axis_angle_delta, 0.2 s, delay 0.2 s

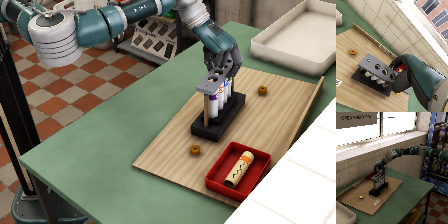R 646 -313 175, -1 -1 -100, 86 -51 -1, 41, tips 15 20 124, 23 75 125, 6 75 125, -10 42 56, -22 42 51. Base. Camera 530 -1219 748, -3 79 -61, 100 -1 -5

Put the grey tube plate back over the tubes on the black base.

position: 0.0 0.0 -1.0; gripper: 2.6; thumb: 0.1 2.1 -0.5; index: -0.1 -1.1 -0.2; middle: 0.0 -1.0 -0.3; ring: 0.0 0.0 0.0; little: 0.0 0.0 0.0
base: 0.0 0.0 0.0
